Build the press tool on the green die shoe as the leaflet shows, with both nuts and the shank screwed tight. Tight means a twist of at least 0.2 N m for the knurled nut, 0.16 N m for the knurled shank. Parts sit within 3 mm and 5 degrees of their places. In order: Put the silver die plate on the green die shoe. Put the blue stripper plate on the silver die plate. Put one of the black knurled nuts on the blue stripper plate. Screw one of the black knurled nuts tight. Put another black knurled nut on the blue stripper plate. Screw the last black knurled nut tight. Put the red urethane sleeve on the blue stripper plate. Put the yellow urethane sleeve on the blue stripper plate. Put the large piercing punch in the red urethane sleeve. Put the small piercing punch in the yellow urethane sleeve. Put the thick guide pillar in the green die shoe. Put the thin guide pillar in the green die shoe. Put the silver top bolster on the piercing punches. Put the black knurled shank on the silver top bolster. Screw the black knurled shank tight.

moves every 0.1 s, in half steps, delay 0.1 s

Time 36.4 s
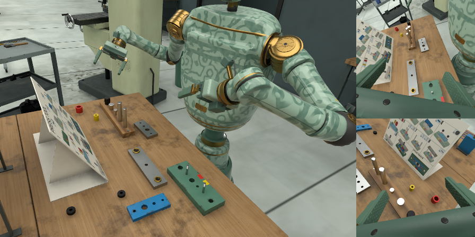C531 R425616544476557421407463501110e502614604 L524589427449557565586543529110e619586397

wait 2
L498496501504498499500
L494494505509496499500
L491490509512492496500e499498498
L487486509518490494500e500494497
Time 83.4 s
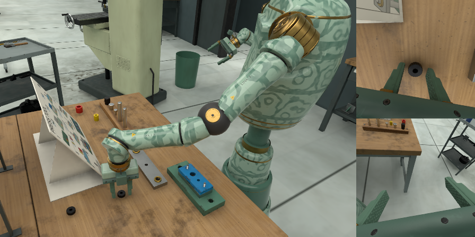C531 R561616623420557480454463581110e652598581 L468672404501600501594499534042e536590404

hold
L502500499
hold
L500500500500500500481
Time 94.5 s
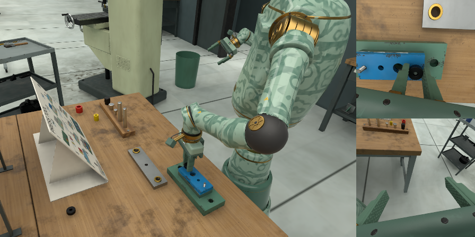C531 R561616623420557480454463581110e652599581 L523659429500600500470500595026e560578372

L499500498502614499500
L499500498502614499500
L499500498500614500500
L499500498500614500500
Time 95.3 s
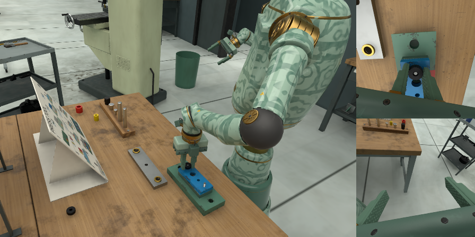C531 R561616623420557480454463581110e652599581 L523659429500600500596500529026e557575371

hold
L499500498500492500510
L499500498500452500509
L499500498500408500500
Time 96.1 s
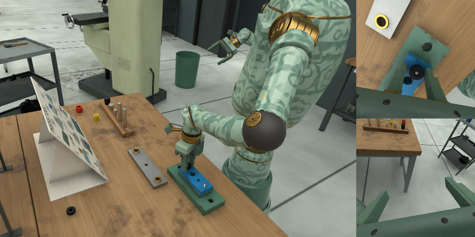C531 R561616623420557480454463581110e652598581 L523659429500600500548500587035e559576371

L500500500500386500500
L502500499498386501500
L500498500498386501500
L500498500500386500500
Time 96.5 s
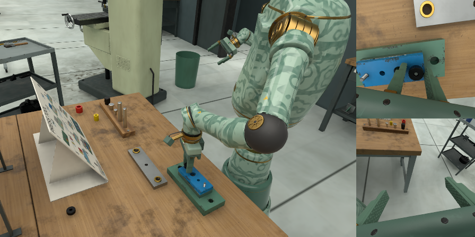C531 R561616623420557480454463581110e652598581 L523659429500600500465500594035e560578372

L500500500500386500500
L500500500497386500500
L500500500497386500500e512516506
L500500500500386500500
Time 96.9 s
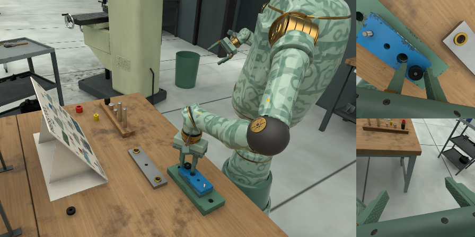C531 R561616623420557480454463581110e652598581 L523659429500600500406500534035e562580372

L500500500500386500500
L500500500498386501500
L500500500498386501500
L503500500500386500500
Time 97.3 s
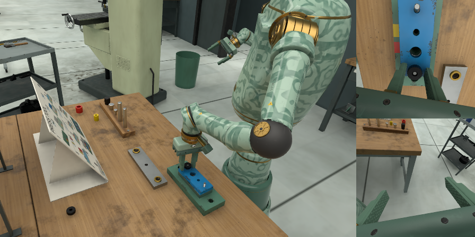C531 R561616623420557480454463581110e652598581 L523659429500600500414500450035e564582373

L500498500500386500500
L500498500498386501500e516516508
L500500500498388501500
L502500499500386500500
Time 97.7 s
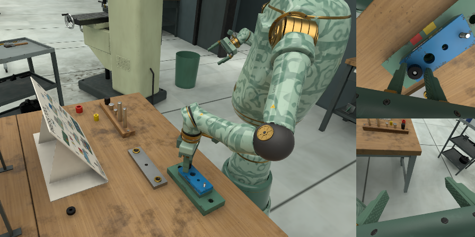C531 R561616623420557480454463581110e652598581 L523658429500600500482500402035e567585374

L500500500500386500500
L500500500498386501500
L500500500498386501500
L500500500500404500488
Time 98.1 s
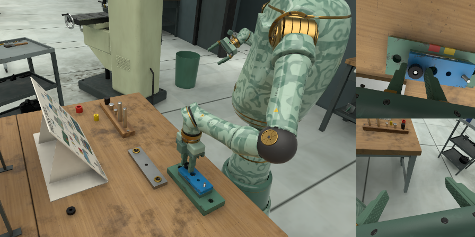C531 R561616623420557480454463581110e652598581 L523659429500600500564500423035e570588376

L500500500500482500500
L500500500500568500500e495496496
L500500500500608500500
L500500500502614499495
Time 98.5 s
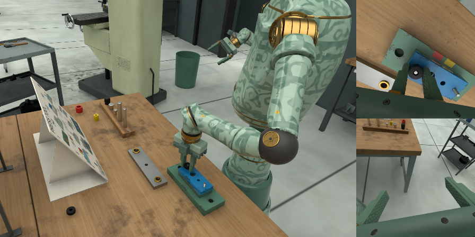C531 R561616623420557480454463581110e652598581 L523659429500600500575500433026e571589376

L502500499502614499500
L502500499500614500500
L502500499500614500500
L502500499502614499500
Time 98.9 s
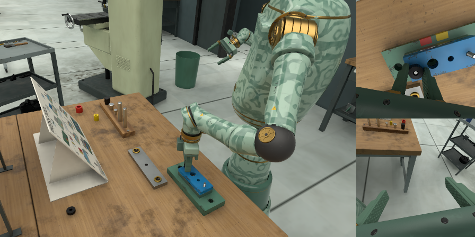C531 R561616623420557480454463581110e652598581 L523659429500600500497500400026e567585374

L500500497500614500500
L500500497500614500500e492492496
L502500496499614498500
L502500496499614498500
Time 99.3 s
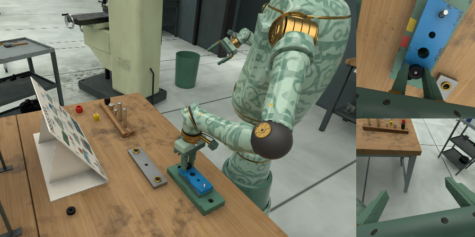C531 R561616623420557480454463581110e652598581 L523659429500600500422500437026e565583373

L499500496500614500500
L499500496500614500500
L499500496500614500500
L499500496500614500500
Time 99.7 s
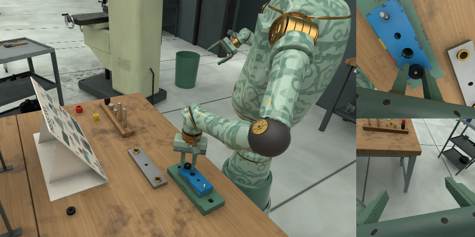C531 R562616623420557480454463581110e652599581 L523659429500600500402500518026e562580372

L499500496500614500500
L498500497500614500500
L498500497500614500500
L498500497500614500500
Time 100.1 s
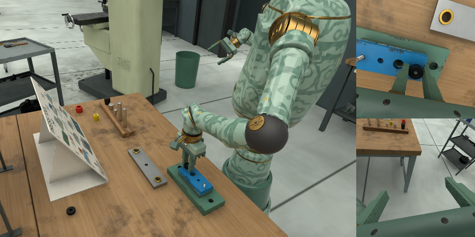C531 R562616623420557480454463581110e652599581 L524659429500600500451500587026e560578372

L498500497500614500500e497496500
L496500498500614500500
L496500498500614500500
L497500500502614499500
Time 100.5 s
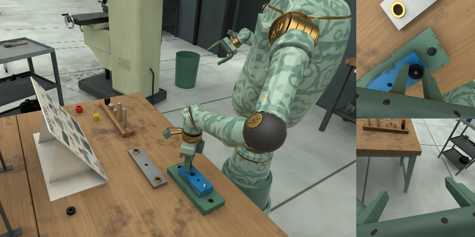C531 R562616623420557480454463581110e652598581 L524659429500600500534500594026e559577372

L497500500502612499500
L497500500503598500510
L498500501501518502508
L500500500500432500500
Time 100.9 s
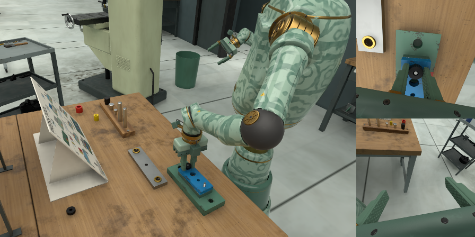C531 R561616623420557480454463581110e652598581 L523659429500600500592500539036e557575371

L500498500500392500500
L500498500500386500500
L500500500500388500500
L500500500498386501500
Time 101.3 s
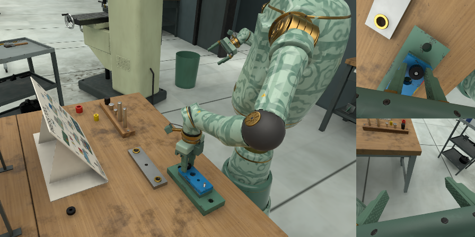C531 R561616623420557480454463581110e652598581 L523659429500600500548500588034e558576371

L500500500498386501500
L500500500500386500500e512514503
L500500500500386500500
L500500500497388500500
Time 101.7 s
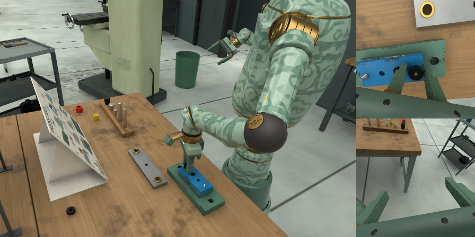C531 R561616623420557480454463581110e652598581 L523659429500600500464500593034e560578372

L500498500497386500500
L503500500500386500500
L500500500498386501500
L500500500498386501500
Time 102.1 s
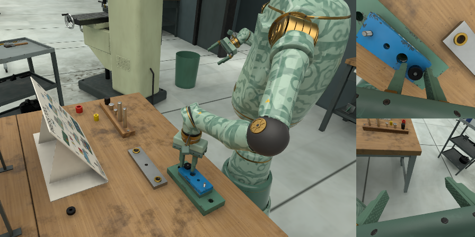C531 R561616623420557480454463581110e652598581 L523659429500600500406500533034e562580372

L500500500500388500500
L500500500500386500500
L500500500498386501500e515514507
L500498500498386501500
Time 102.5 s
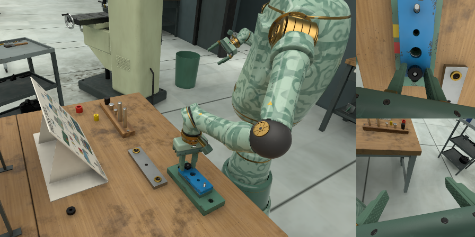C531 R561616623420557480454463581110e652598581 L523659429500600500413500450034e564582373

L500498500500386500500
L500500500500386500500
L500500500498386501500
L502500499498388501500
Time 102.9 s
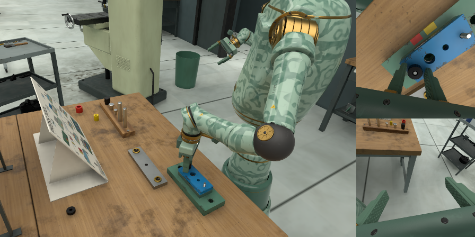C531 R561616623420557480454463581110e652598581 L523659429500600500483500402034e567585374

L500500500500388500500e519518509
L500500500500386500500
L500500500498386501500
L500500500498394501500
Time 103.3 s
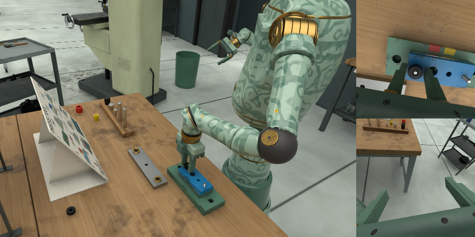C531 R561616623420557480454463581110e652598581 L523659429500600500563500423034e570588376

L500500500500434500500
hold
hold
hold
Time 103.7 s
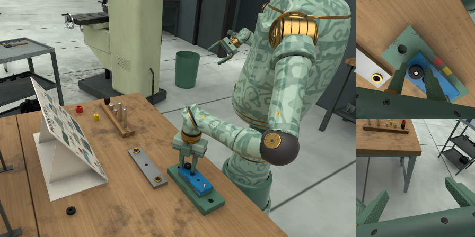C531 R561616623420557480454463581110e652598581 L523659429500600500593500464034e572590377

L500498500500548500489
L500498500500596500500
L500500500500614500495
L500500500502614499500
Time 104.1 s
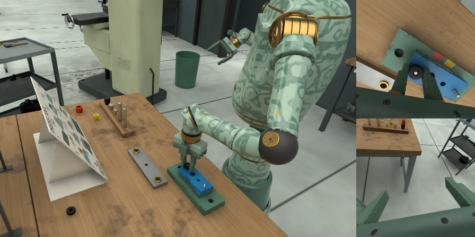C531 R561616623420557480454463581110e652598581 L523659429500600500575500433026e571588376

L502500499502614499500e490488493
L502500499500614500500
L502498499500614500500
L502498499500614500500
